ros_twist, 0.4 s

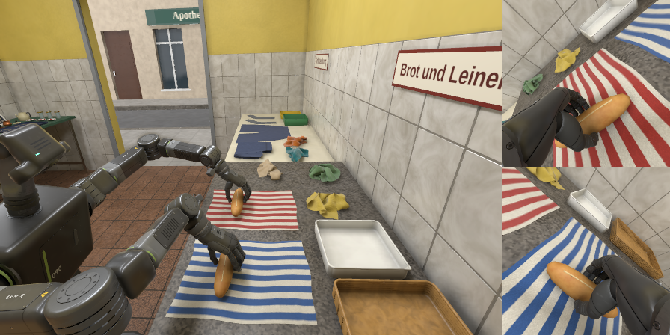R 561 22 39, 0 0 -100, 100 -9 0, 48, tips 15 15 124, 21 78 125, 4 78 126, -12 77 121, -28 90 109. L 589 369 42, -1 0 -100, -100 9 1, 48, tips 15 -15 124, 21 -78 125, 4 -77 125, -12 -77 121, -28 -90 109. Base. Camera 635 -550 604, 2 91 -41, 100 -3 -3

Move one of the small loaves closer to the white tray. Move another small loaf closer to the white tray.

right_twist: {linear: {x: -0.002, y: 0.002, z: -0.003}, angular: {x: 0.00, y: 0.00, z: 0.00}}
right_gripper: {position: 0.033}
right_thumb: {thumb_x: 0.000, thumb_y: 0.000, thumb_z: 0.000}
right_index: {index_x: 0.000, index_y: 0.000, index_z: 0.000}
right_middle: {middle_x: 0.000, middle_y: 0.000, middle_z: 0.000}
right_ring: {ring_x: 0.000, ring_y: 0.000, ring_z: 0.000}
right_little: {little_x: 0.000, little_y: 0.000, little_z: 0.000}
left_twist: {linear: {x: 0.000, y: -0.001, z: -0.005}, angular: {x: 0.00, y: 0.00, z: 0.00}}
left_gripper: {position: 0.033}
left_thumb: {thumb_x: 0.000, thumb_y: 0.000, thumb_z: 0.000}
left_index: {index_x: 0.000, index_y: 0.000, index_z: 0.000}
left_middle: {middle_x: 0.000, middle_y: 0.000, middle_z: 0.000}
left_ring: {ring_x: -0.003, ring_y: -0.003, ring_z: 0.001}
left_little: {little_x: 0.000, little_y: 0.000, little_z: 0.000}
cmd_vel: {linear: {x: 0.000, y: 0.000}, angular: {z: 0.000}}
